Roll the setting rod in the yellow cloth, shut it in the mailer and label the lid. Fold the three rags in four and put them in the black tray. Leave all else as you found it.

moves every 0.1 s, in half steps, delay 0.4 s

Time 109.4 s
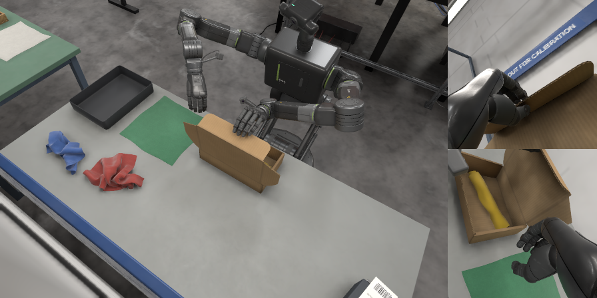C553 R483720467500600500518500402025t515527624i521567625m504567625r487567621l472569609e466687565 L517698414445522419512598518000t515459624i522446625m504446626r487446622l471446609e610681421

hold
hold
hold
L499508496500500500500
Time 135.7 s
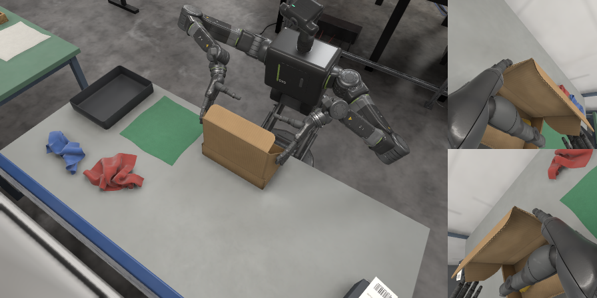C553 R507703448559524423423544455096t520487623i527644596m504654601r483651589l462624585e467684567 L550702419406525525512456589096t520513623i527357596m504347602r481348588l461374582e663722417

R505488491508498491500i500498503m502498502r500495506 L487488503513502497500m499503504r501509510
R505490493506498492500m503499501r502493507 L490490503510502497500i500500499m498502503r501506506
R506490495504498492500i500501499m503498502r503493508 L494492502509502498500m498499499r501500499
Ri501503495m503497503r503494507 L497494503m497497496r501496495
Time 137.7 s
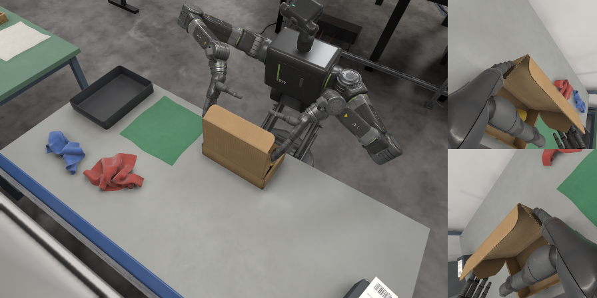C553 R509699444562526426429559461096t520487623i527645595m504655600r482646596l462624585e468679561 L546699419408526529509441580096t520513623i527358599m505346601r482358600l461374582e655718414

Ri498494507m496497504r501495506 Li500499498m501502503r499500500
Ri499494506m498498502r501496505 Li499500500m501504505r499502503
Ri500495506r501497503 Lm502506507r500504504
Ri501496504m499499501r501501499 Li500499498m502507507r500503504
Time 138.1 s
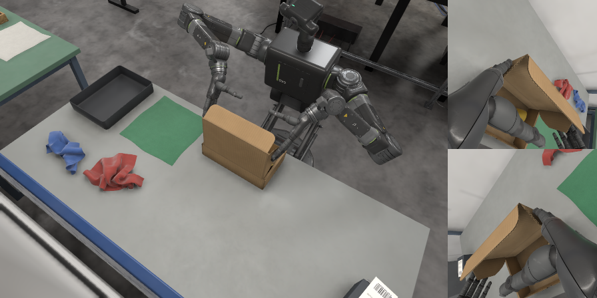C553 R509699444562526426429559461096t520487623i526644596m507655599r482646596l462624585e468679561 L546699419408526529509441580096t520513623i527354595m504345600r483353595l461374582e655718414

Ri502498502m500500501r501504496 Li500499499r499502501
Ri503500499m501500500r501506493 Lr500502502
Ri503501498m501500500r500502497 Lr500501501
Ri503501498m501501498r499501498 Lm501503503
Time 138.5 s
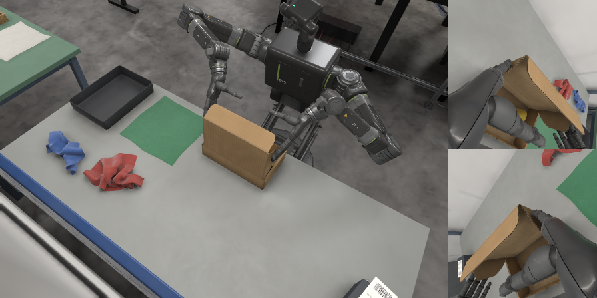C553 R509699444562526426429559461096t520487623i526642598m504653602r483642601l462624585e468679562 L546699419408526529509441580096t520513623i527355595m504346601r482353596l461374582e655718414

Ri501500500m501499500r498503495 Lm501502503r500499500
Ri500499501m501498502r497504495 Lm501501502
Ri497498503m500496504r497504495 L501498504
R505500506i496497505m500495507r497504495 L502498509501502502500m500502502r500497496
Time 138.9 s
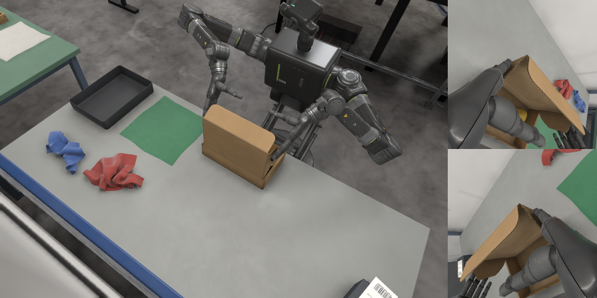C553 R509699444562526426429559462096t520487623i528644596m504654601r484646597l462624585e468679561 L546699419408526529509441580096t520513623i527354594m505348603r482356598l461374582e655718414

R507500512500496497500i495497505m500495506r500501498 L505500512503504500500r500496495
R511502517502494496500i495495505r501499501 L507502518503504500500m499500500r500496495
R514504520503494495500i497497503m500494506 L511504522504504499500m499502501r500499499
R517506520503494495500i500501498m499495506r501502498 L512506524506504498500m499502502r500501501
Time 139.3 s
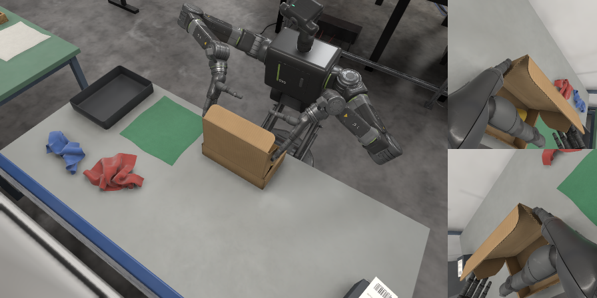C553 R509699444562526426429559461096t520487623i528645595m505655599r481648594l462624585e468679561 L546699419408526529509441580096t520513623i527354594m505346602r482354597l461374582e655718414

R518508521503496495500i502501498 L514508522506504498500r500503503
R520512520506496495500i505501498m499497504r500502497 L514510522506504498500m499507508r500501501
R518514519506498495500m498497503r500499501 L514512522507504499500m498508509r499496495
R517514517508498494500i501500500m496497503r500497503 L512514521507502496500m498508509r499496495
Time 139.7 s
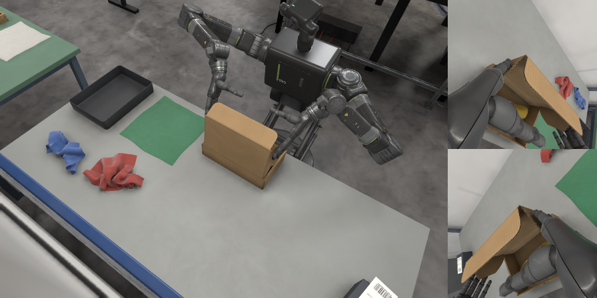C553 R510699447564526427431561461096t520487623i524642598m505653603r481646597l462624585e468680564 L548699422408526531510439579096t520513623i527354594m504344599r482350592l461374582e656718414

R514516517508498494500i499500501m495499500r501497503 L510514521509502495500m497507508
R513514515505498493500m494499500 L507512518507502496500m496506507r500500499e507496502
R509510511503498495500 L506510513506500498500m496504505r500502503
R507504505i499499501m498499501 Lm497501502r501504505
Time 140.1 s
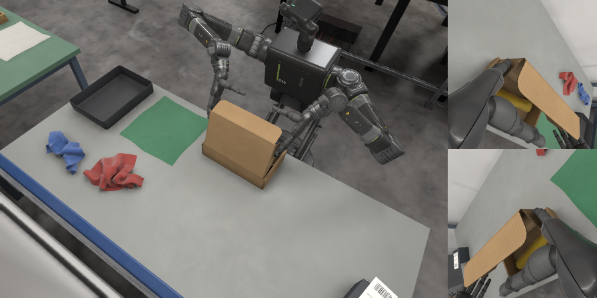C553 R513701451565527429432563462096t520487623i528644596m506653602r482648594l462624585e468681566 L550702426409526533510437577096t520513623i527354594m505346600r482354596l461374582e658719415

Ri498498502m502498503 Lm499499498
Ri498499501m506498503 Lm501496495
Ri498498502m509497504 Lm503496494r500501501
Ri498497503m509497504 Lm505496494
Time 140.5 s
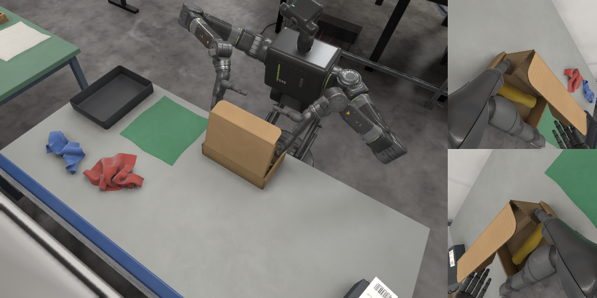C553 R515704454566528430435567465096t520487623i527645596m501654601r483645597l462624585e468681567 L552704429410528534508433574096t520513623i527354594m503349605r482352593l461374582e660718415

R501498502i500497503m505497504 Lm504496494
Ri501498502m498498503
Ri502500500m491502497 Lm498496494
Ri503501499m489504495 Lm494496494
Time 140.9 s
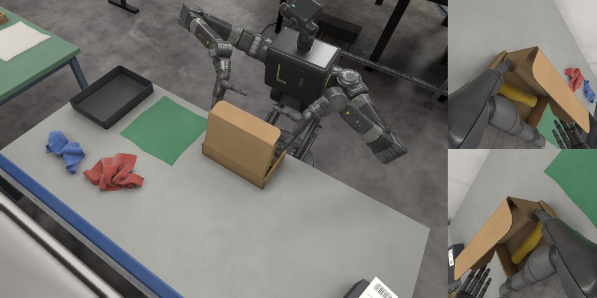C553 R516705454566528430435567465096t520487623i526644596m507653602r483645597l462624585e468681567 L552705429410528534507433574096t520513623i527354594m504347603r482355597l461374582e660718415

Rm489504494 Lm491496494
Ri502500500m490504494 Lm490496494
Rm498504494 Li501500499m494496494
Ri498498503m505504495 Li501499498m502499498
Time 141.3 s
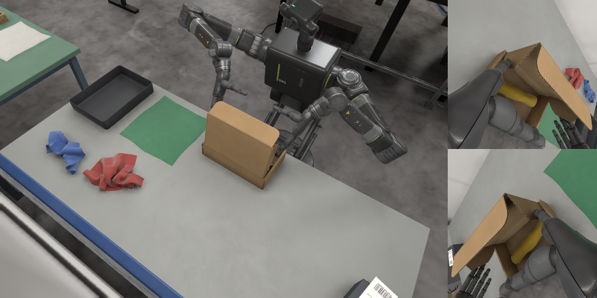C553 R515705454566528430435567465096t520487623i526642598m508652604r483645597l462624585e468681567 L552705429410528534507433574096t520513623i527354594m508345600r482355598l461374582e660718415

R502496499500500500500i496497504m508501499 L498498501i501497496m506502503
R498492494503500500500i495497504 L495494497500500497500m506503504
R495488488505500503500i495497504 L489488491500500494500i500496495m504500500
R490484479508502504500 L483480483501500492500i499499498m505496494
